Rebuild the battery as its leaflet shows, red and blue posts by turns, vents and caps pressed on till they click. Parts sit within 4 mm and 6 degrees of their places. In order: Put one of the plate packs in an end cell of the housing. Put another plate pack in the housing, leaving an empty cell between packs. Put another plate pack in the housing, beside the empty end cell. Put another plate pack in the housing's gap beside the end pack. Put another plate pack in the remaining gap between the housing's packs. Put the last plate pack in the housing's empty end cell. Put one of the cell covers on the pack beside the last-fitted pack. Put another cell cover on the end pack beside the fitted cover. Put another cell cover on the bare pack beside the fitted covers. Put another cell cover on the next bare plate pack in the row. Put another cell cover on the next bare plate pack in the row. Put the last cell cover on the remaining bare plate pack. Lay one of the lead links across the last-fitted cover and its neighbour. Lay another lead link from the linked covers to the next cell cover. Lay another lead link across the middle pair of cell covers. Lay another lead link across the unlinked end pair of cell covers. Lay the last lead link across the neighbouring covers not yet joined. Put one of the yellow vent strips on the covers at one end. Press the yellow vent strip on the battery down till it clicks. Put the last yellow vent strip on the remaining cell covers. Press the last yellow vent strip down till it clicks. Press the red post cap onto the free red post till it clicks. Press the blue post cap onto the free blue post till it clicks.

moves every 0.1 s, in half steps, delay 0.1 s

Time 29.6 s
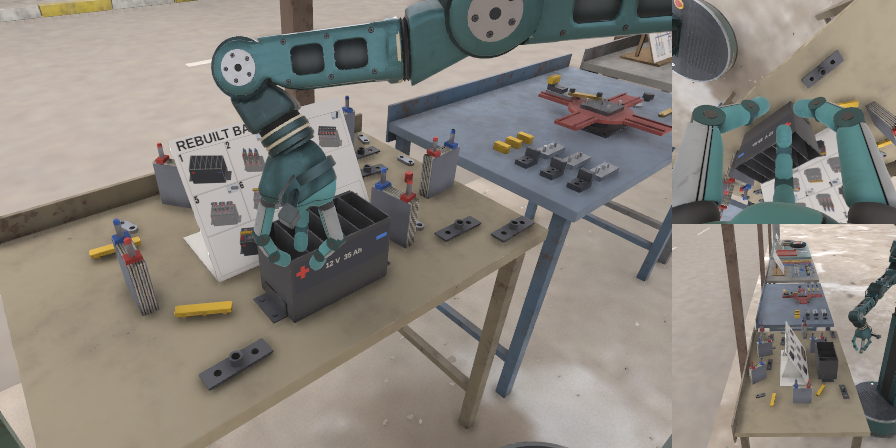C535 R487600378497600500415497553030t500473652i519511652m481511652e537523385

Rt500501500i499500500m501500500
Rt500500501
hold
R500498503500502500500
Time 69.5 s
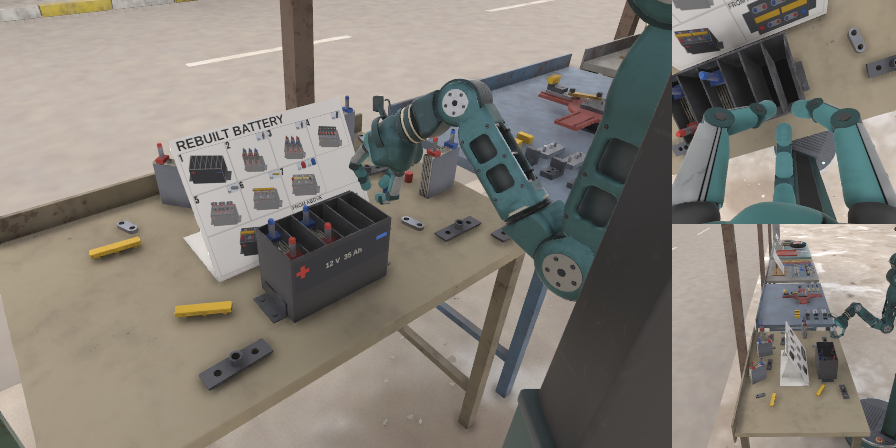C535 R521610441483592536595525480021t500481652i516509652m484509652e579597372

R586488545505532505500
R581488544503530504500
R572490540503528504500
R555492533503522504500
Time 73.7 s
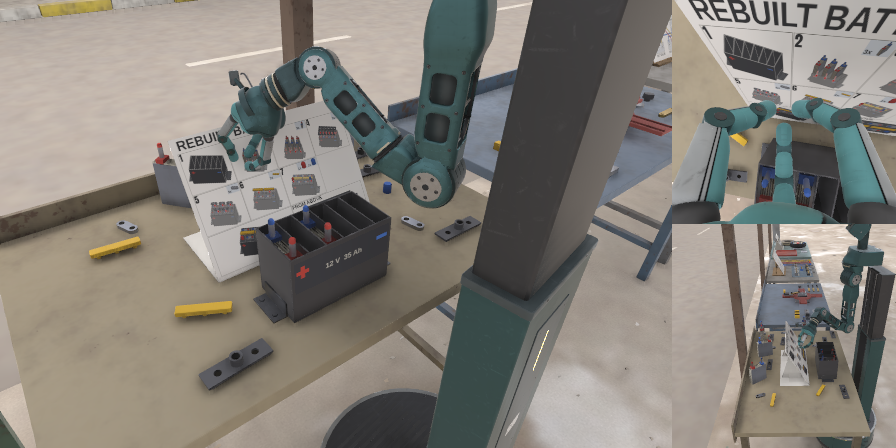C535 R455606462463590524591531526021t500481652i516509652m484509652e541597428

hold
hold
hold
R505492511t500497500i502501500m498501500 B500500500
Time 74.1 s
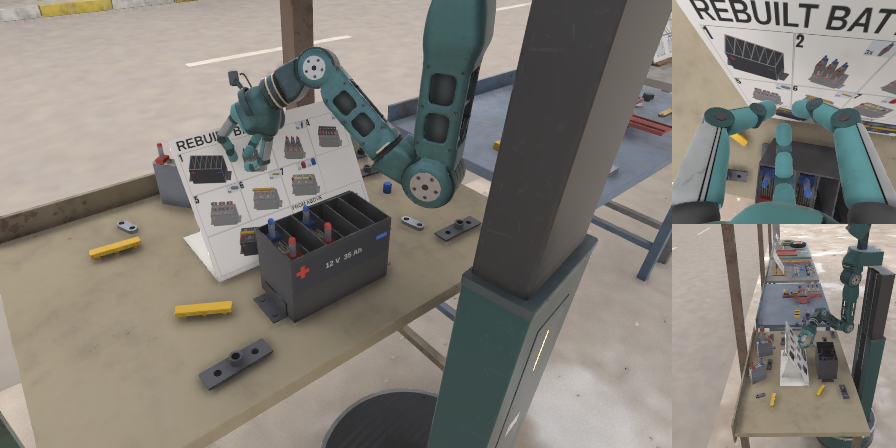C535 R454607462463590524591531526021t500481652i516509652m484509652e541597428

R506484526500498497500
R509474546m498501500
R515466562498498496500
R517456579497496493500
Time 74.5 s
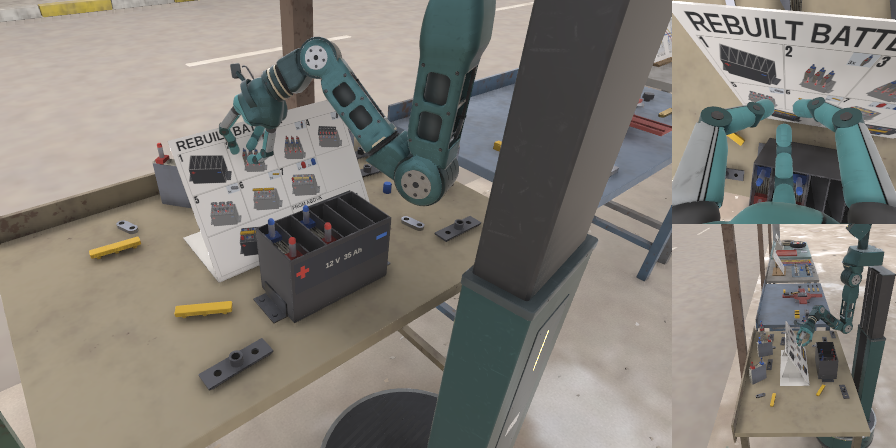C535 R456603467463590523591530527025t500479652i518510652m482510652e537597430

R520450593499494492500
R519452600497494490500
R519458604497494490500
R517468606497494488500
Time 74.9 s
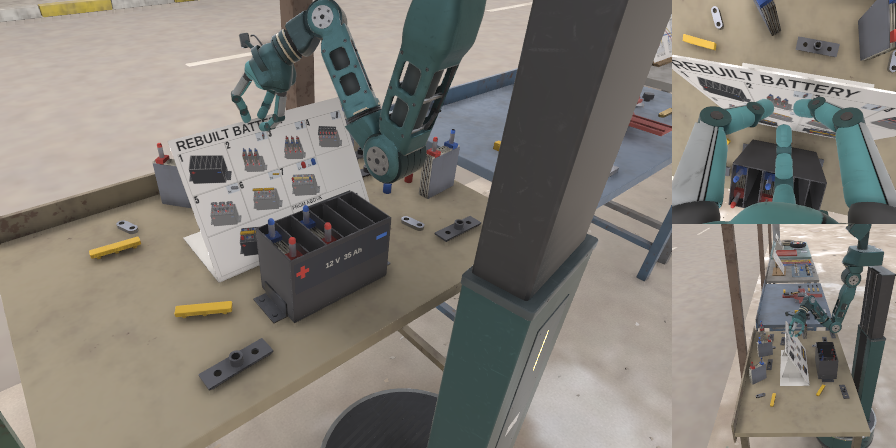C535 R460594485467592520592526530025t500478652i518510652m482510652e524594446

R516480608497492488500
R515500607497492488500
R516522605498492489500
R517540600500492490500
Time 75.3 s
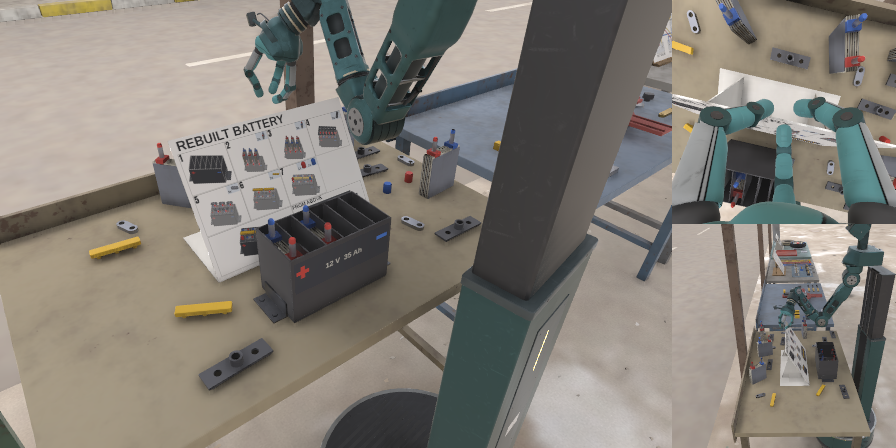C535 R463590509474595516592519535025t500478652i518510652m482510652e518585466

R520552596499490492500
R521560591499490492500
R520564588500492493500
R519562580502492494500
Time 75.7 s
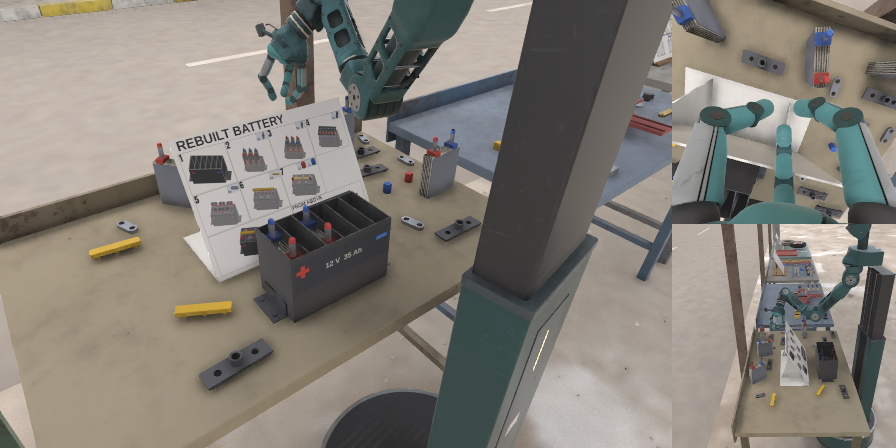C535 R468600529480597512590514541025t500478652i518510652m482510652e518579477

R517556569502492497500
R514544552
R512532535501498498500
R506518519501498498500
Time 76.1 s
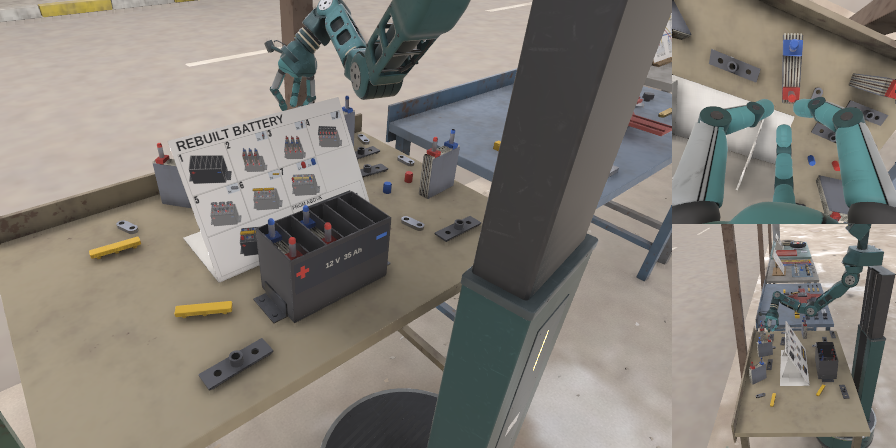C535 R472612544482598510588511546025t500478652i518510652m482510652e519572486

hold
hold
hold
R496520499502502501500
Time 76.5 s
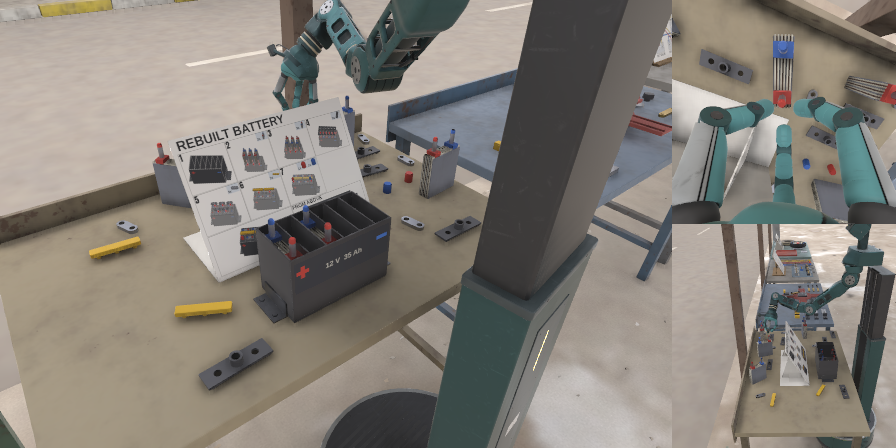C535 R473614547482598511588511547025t500478652i518510652m482510652e519570487

R493540500502504501500
R493548500501504498500
R494546501501504498500
R497538498
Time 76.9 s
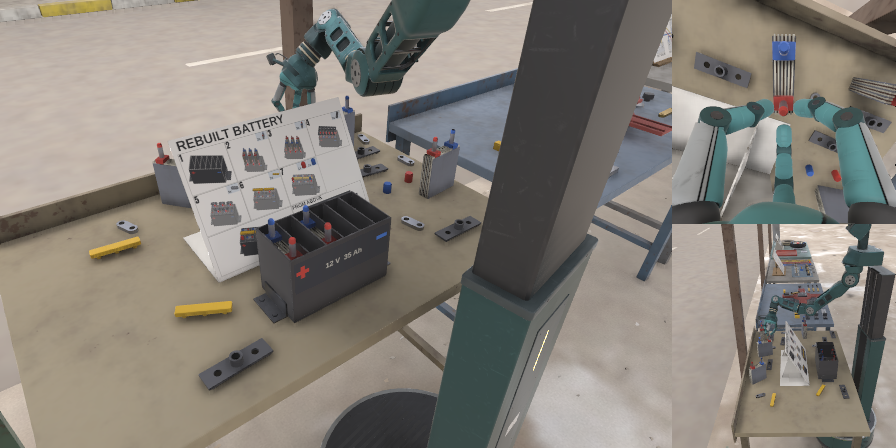C535 R471621547483598512589510545025t500478652i518510652m482510652e519571486

R500526497
hold
hold
hold
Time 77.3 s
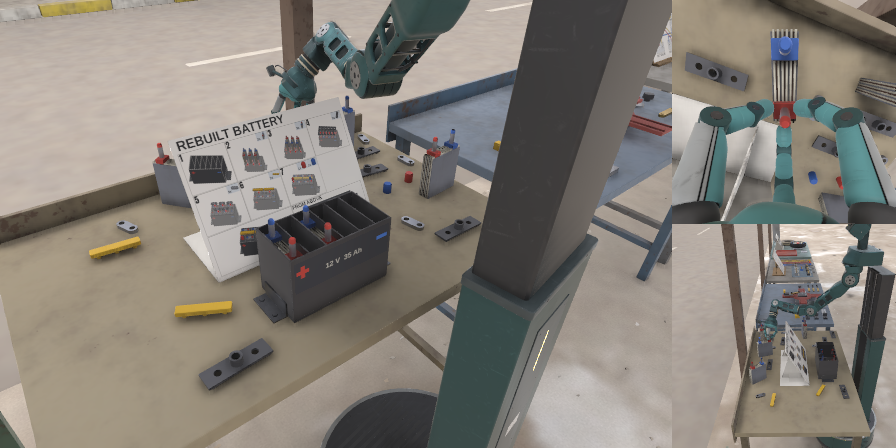C535 R471627547483598512589510544025t500478652i518510652m482510652e519572485

R500500500t500504500i496497500m504498500
hold
Rt500504500m504498500
Rt500504500i495497500m504497500
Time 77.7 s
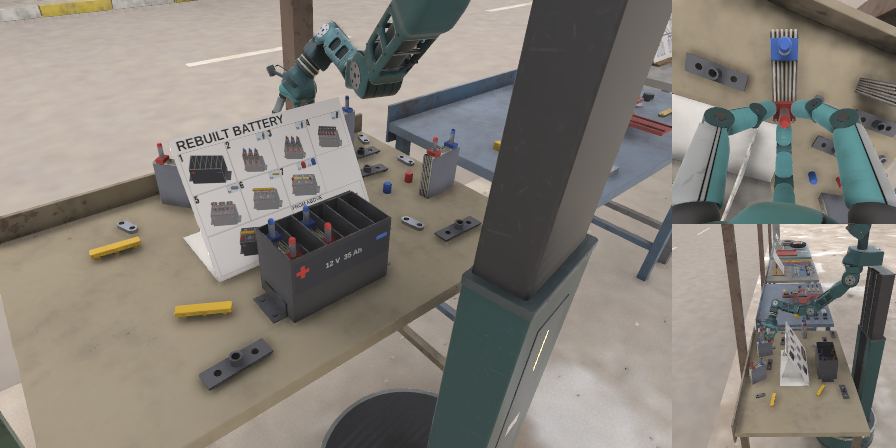C535 R471627547483598512589510544019t500482652i515509653m485509652e519572485

Rt500504500m504498500
Rt500504500i495497500m502499500
Rt500504500i495497499m500500499
Rt500504500i499499499
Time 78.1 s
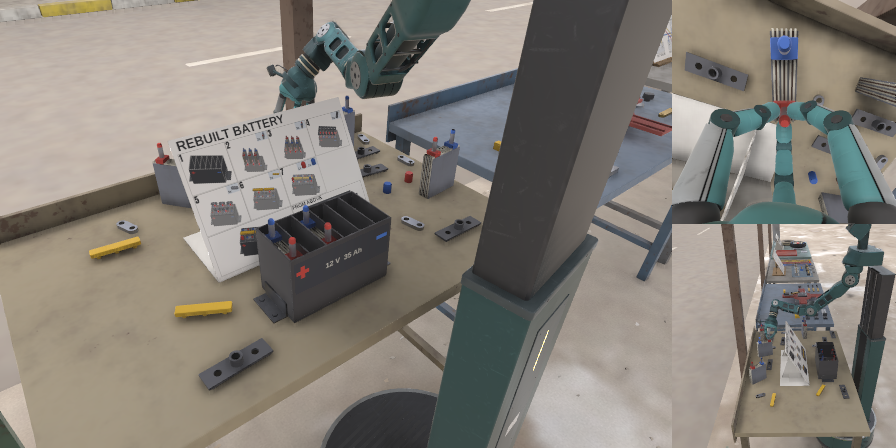C535 R471627547483598512589510544011t500486652i511506653m487508653e519572485

Rt500504500i500500499
Rt500501500i498499499
R500500500t500512493i482489489m517490490
Rt500522486i470483477m530483479
R500500500500500503500t500523484i469482474m531482476
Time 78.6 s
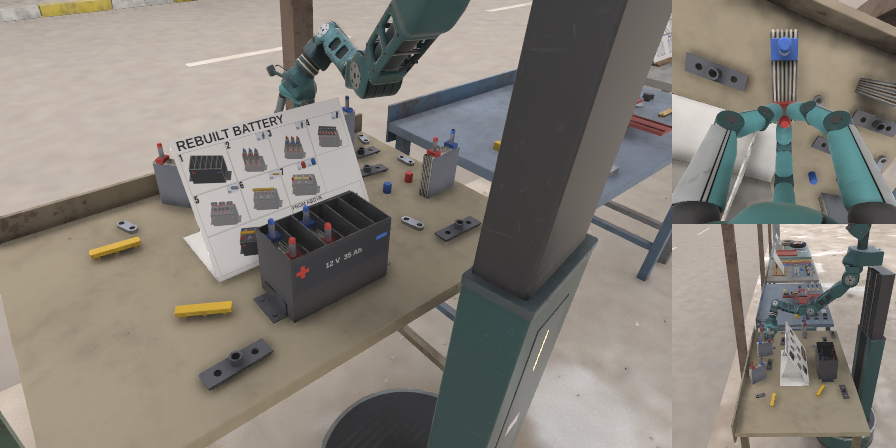C535 R471627547483598512589510544008t500490652i510506652m487508652e519572485

R501498498504500505500t500522485m530483477
R503496500507500510500i470483475
R503496500511500515500
R504482498512500518500
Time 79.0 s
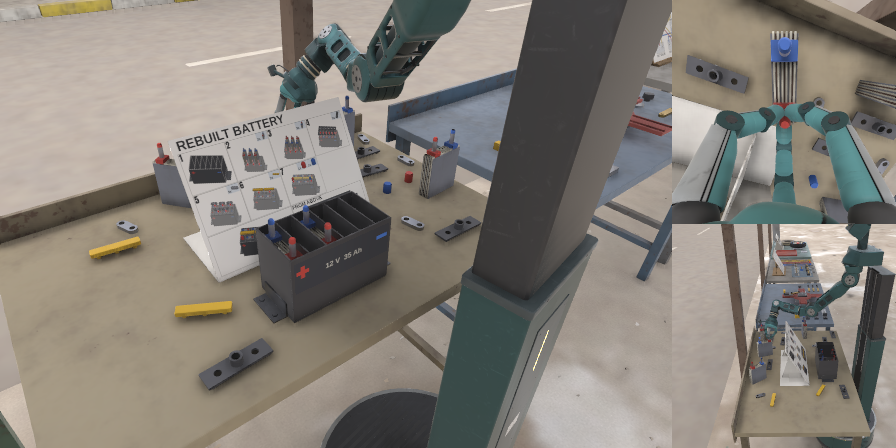C535 R471627547479597514589512544005t500491651i509505652m488507651e520574484

R502456497510500514500
R499422502507500510500t500525482i466481469m533482473
R498390503t500528479i462479463m536480468
R497376508t500531476i460477457m539478463
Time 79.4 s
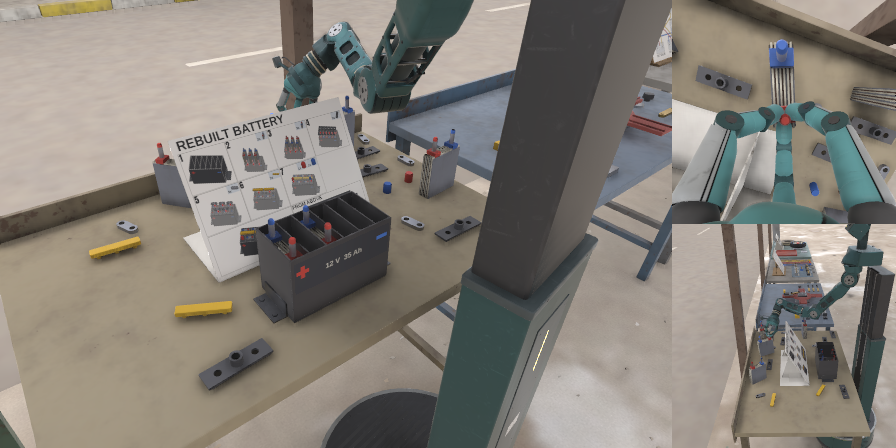C535 R471620547471594520588517545006t500491651i509505653m488507651e523578480

R493378513i460477458
R491388516
R490396517m539478464
R491408516
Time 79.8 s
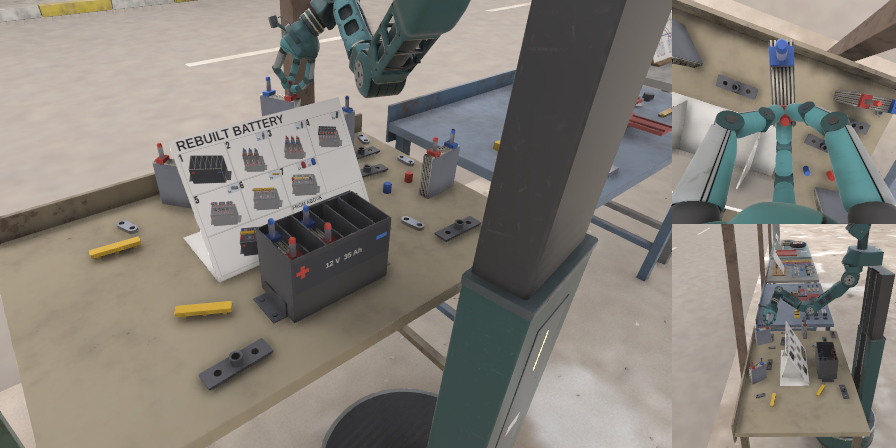C535 R470596549471593520588518545006t500491651i509505652m488507651e521571487

R495422511
R495438507
R498454503
R500470500
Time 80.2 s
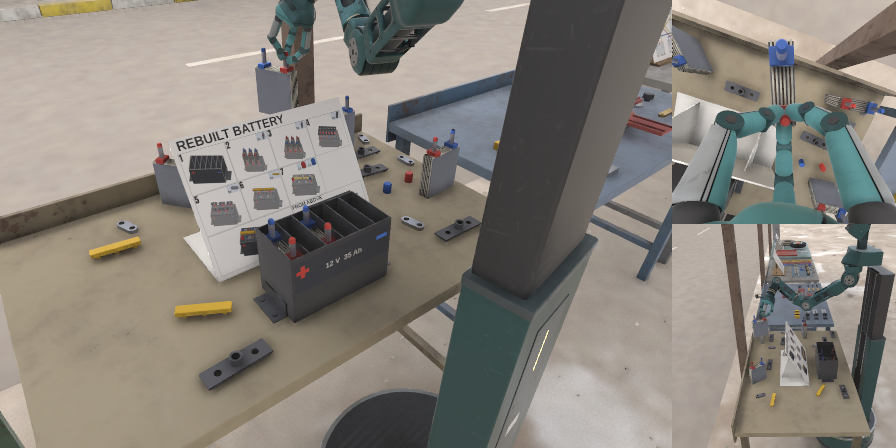C535 R468581553471593520587518545006t500491651i509505652m488507651e518563494

R503482500
hold
hold
Rt500530477i460478458m539479464
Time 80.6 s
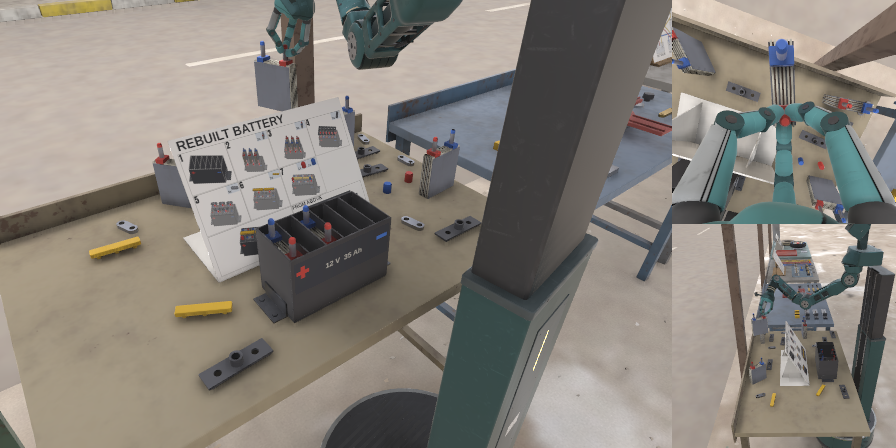C535 R467578553471593520587518545006t500491651i509505652m488507651e518561495

Ri460478458m539479464
R501490496504500505500i460478458m539479464
R502488494i460478457m539479464
Ri460478457m539479464
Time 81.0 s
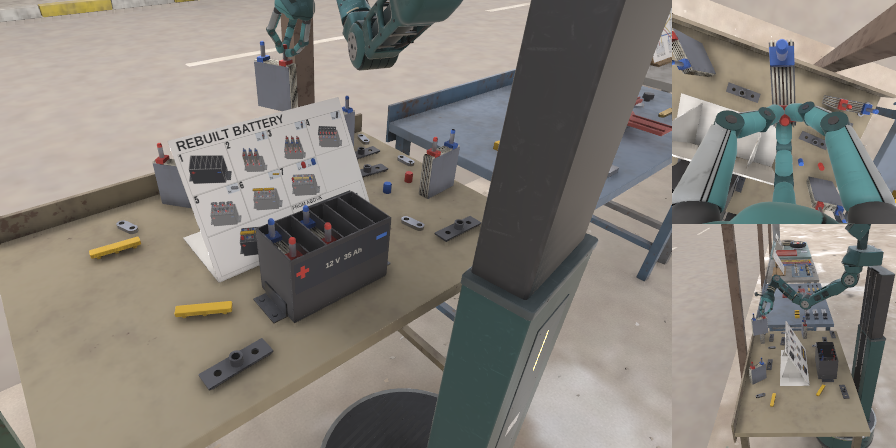C535 R467578553470593521587518545006t500491651i509505652m488507651e518561495

Ri460478457m539479464
R505492496i460478457m539479464
Ri460478457m539479464
Ri460478457m539479464
